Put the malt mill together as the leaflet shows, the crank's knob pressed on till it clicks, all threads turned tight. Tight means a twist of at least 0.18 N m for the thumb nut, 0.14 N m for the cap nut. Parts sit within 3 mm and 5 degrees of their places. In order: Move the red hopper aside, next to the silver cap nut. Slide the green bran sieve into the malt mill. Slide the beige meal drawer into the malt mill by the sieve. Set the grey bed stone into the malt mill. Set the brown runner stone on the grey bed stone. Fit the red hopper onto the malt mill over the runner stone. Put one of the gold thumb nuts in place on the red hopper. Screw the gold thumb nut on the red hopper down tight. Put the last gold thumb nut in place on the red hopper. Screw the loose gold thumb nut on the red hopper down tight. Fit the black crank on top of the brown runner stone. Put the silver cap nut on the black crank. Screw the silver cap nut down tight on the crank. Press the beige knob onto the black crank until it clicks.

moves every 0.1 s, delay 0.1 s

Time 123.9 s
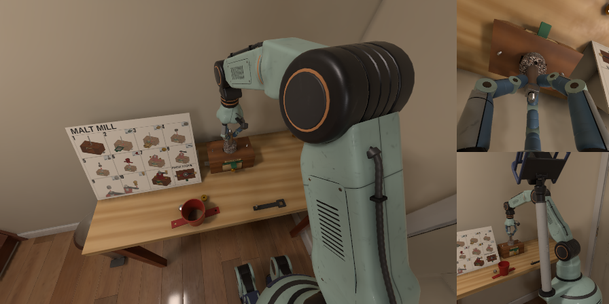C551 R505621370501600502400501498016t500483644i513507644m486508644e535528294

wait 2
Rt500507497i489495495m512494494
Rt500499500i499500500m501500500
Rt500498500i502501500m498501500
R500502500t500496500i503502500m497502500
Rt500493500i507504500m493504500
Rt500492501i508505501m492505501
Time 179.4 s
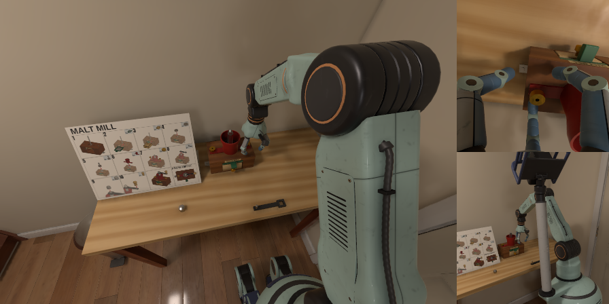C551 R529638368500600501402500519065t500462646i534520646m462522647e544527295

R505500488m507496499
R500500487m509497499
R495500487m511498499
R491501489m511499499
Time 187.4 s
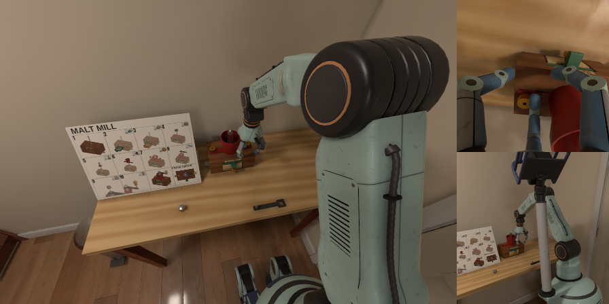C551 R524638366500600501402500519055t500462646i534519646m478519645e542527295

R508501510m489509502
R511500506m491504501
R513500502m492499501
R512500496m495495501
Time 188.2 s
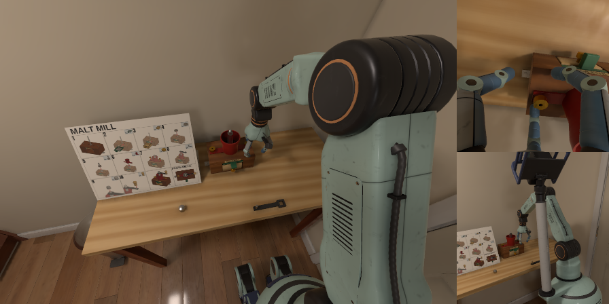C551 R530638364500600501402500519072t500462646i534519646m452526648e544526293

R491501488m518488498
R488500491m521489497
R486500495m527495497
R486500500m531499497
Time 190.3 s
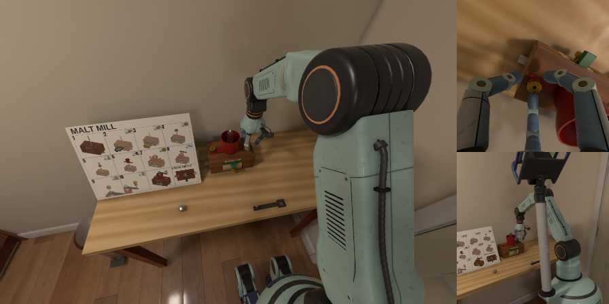C551 R526634373500600500402500482039t500473647i524514646m476514646e542529297

R497507502500478500500t500503499i497498499m504498499
R500508500500484500500t500499501i501501501m499501501
R500507500500489500500i501500501m500500501
R500504500501494500500
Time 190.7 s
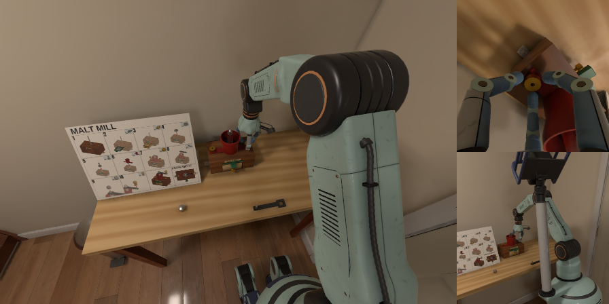C551 R524638374500600500414500450035t500474647i522513646m478513647e541532300

hold
Rt500501500
hold
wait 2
Rt500506500i494497500m505497500
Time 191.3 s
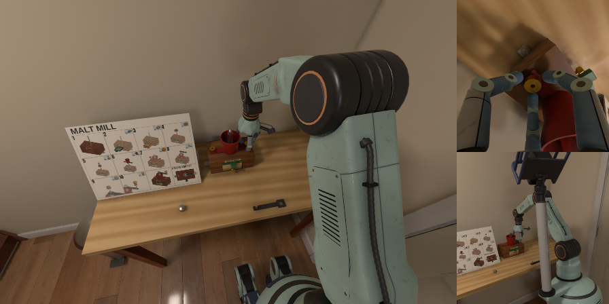C551 R524638374500600501414501448035t500475647i523513647m478513647e541532300

Ri491495500
Rt500506500i495498500m505497500
Rt500505500i495498500m505497500
Rt500506497i492496496m508496496
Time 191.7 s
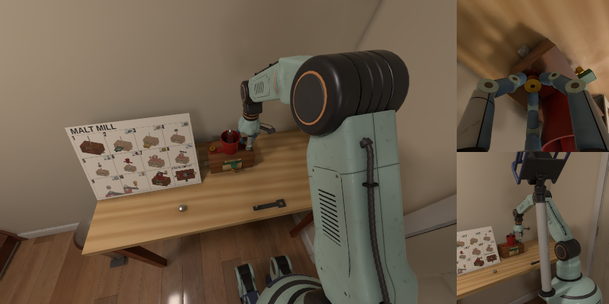C551 R524638374500600501414501449022t500481648i516510647m484510647e541532300

Rt500510494i486492492m513493492
R500500500500501500500t500511494i485491491m514492492
R500500500500508500500i487492492m512493493
R500500500500515500500t500512494i485491491m514491492
R500500500500518500500t500513494i483490490m515490491
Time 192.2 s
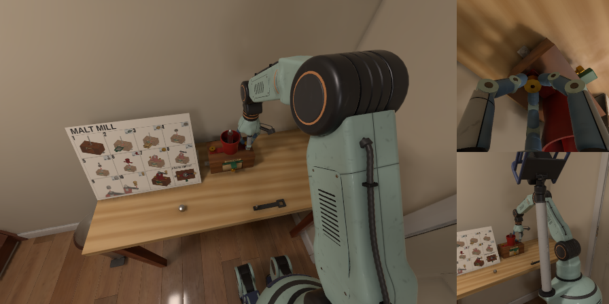C551 R524638374500600501412501453019t500482646i515509646m485510646e541532300

R501500500500518500500t500514493i482491489m515489490
R501500500500516500500t500516492i480490488m517487489
R500499500500514500500t500517491i477489486m519486487
R500499500500509500500t500519490i475488484m520484486
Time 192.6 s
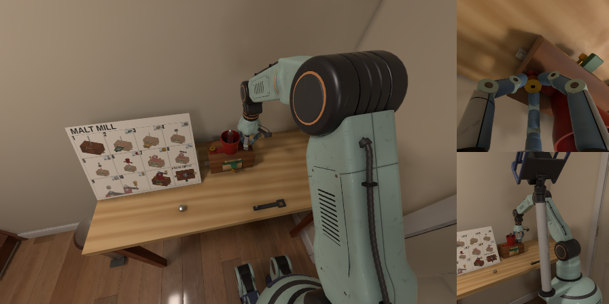C551 R524638374501600501402501480019t500483646i516508646m486510646e541532300

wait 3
Rm519484486
R500499499
hold
hold
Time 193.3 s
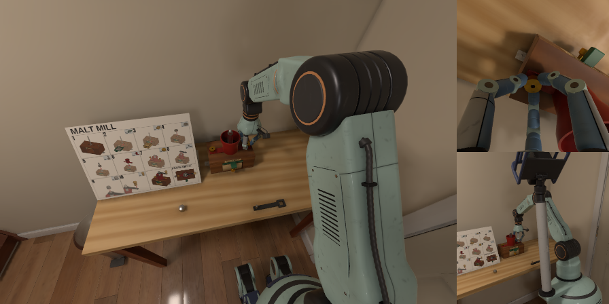C551 R524638374501600501401501485019t500483646i516508646m486510645e541532300

R501499499500507500500
R501499499500515500500
R500499499500518500500
R500499499500517500500i475489484m519483486
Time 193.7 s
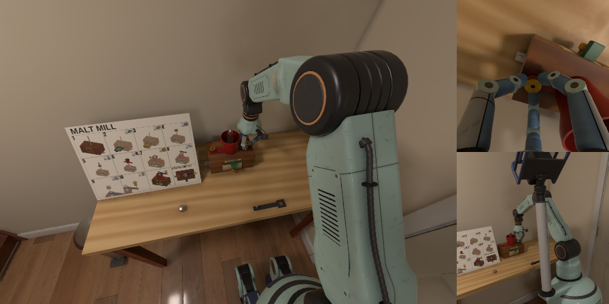C551 R524638374501600501400501502019t500483646i516507646m486510645e541532300

R500499499500510500500
hold
Ri474490484m518483486
hold
Rt500514493i480492489m515488490
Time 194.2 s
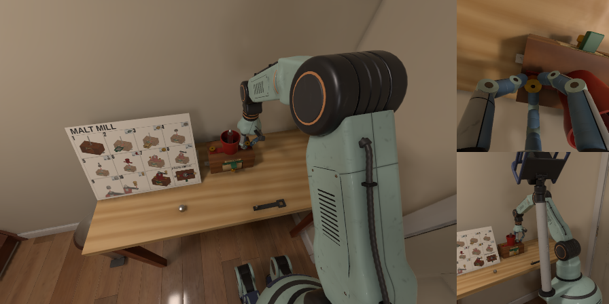C551 R524638374501600501400501510019t500482646i516507646m486510646e541532300

Rt500505498i493497497m505496497
R500498499t500499500i501500500m499501500
Rt500497500i502502500m497501500
R500499499500501501500t500495500i504503500m496501500
Rt500491500i507506500m492503500
Rm492503500
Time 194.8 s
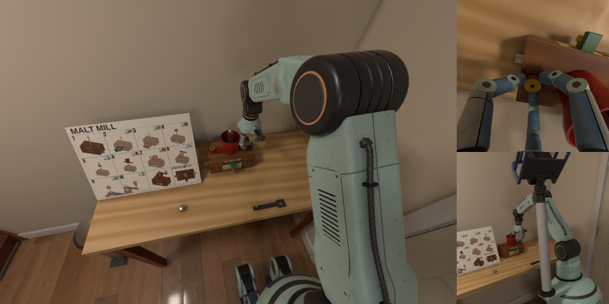C551 R524638374500600501401500511028t500477646i520509646m482512646e541532300

Rt500496500m495502500
R500500500500497500500
R500500500500482500500i500501500
R500500500500466500500m499500500
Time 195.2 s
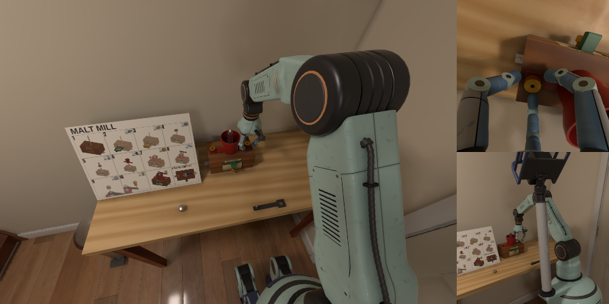C551 R524638374500600501400500505040t500472646i525514646m476514646e541532300

R500500500500458500500t500504499i495497498m504497499
R500500500500460500500t500504500i496498500m503498500
R500500500500475500500t500511501i491495501m509495501
Rt500510501i492495501m508495501
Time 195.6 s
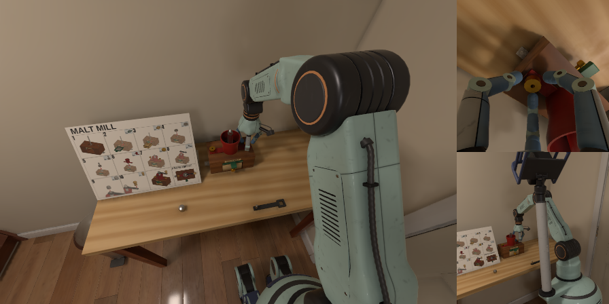C551 R524638374500600500413500451033t500475646i521512646m479512646e541532300

Rt500507497i491495496m509495496
Rt500515491i481489488m519489488
Rt500511494i487492492m514492492
R500498500500501500500t500516492i481489488m519490488
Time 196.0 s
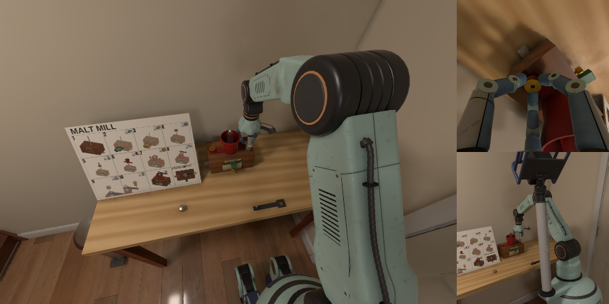C551 R524638374500600500414500448019t500482646i515508645m485508645e541532300

R500499500500508500500t500521488i474486482m526486482
R500499500500515500500t500522487i473485481m527485481
R499499500500518500500m526484481
R499499500500519500500t500521488
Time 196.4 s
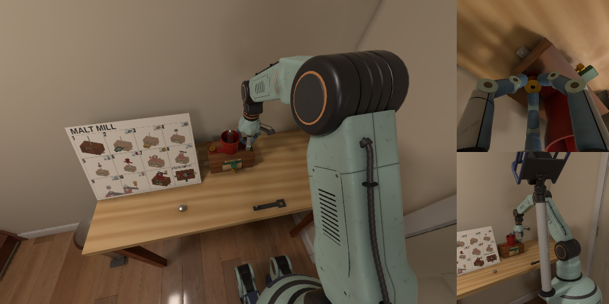C551 R524638374500600500409500458018t500483645i515507645m486510645e541532300

R500499500500517500500t500516492i477492487m518485488
R500499500500514500500t500514493i478496488m515485489
R500499499500508500500t500516492i474495486m517483487
Rt500519490i471494483m519480484
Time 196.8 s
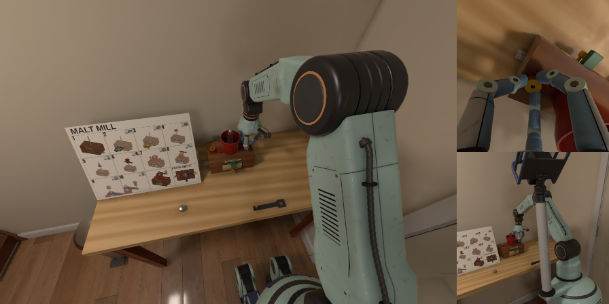C551 R524638374500600500401500484018t500483645i517504645m488511645e541532300

R500499500t500521488i469493480m522478481
hold
R500499500500502500500i469494481m521477481
R500499500500508500500i468495481
R500499500500514500500
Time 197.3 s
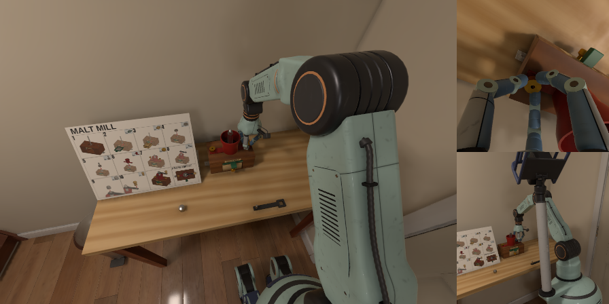C551 R524638374500600500401500487018t500483645i517504645m487511645e541532300

R500499500500517500500i468496481m521476481
R500499500500517500500
R500499500500511500500i467497481m520475481
Rm520474480
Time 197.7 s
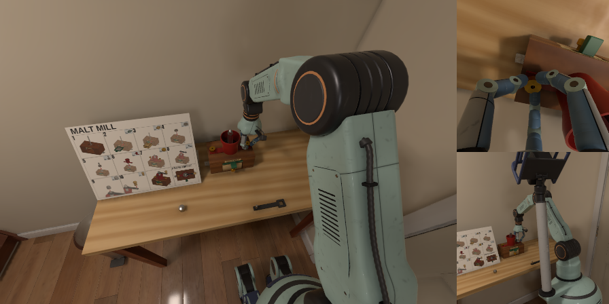C551 R524638374500600500400500509018t500483645i516504645m487511645e541532300

hold
Rt501520489i467498481m520473480
R500499500500499500500t501516492i474496485m519480484
R500499500500492500500t500505498i491499497m506493497
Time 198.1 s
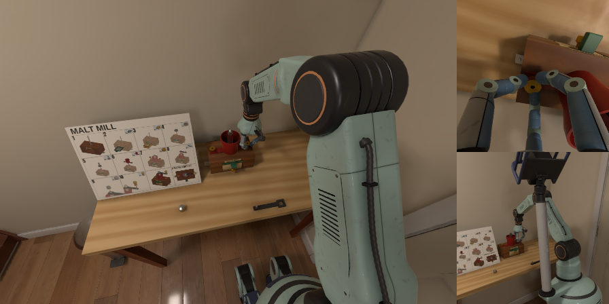C551 R524638374500600500400500510018t500483645i516504645m487511645e541532300

R500499500500485500500t500499500i501500500m499501500
R500499500500484500500t500497500i503502500m498502500
R500499500500487500500t500496500i504502500m496502500
R500499500500492500500t500491500i507507500m492503500
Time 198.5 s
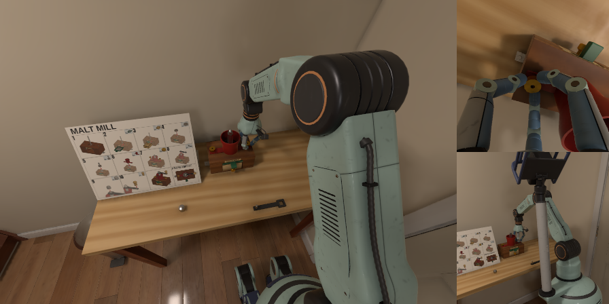C551 R524638374500600500401500489023t500480645i519506645m485513645e541532300

R500500500t500493501i505507501m492502501
Ri503506501m494501501
Rm497500501
hold
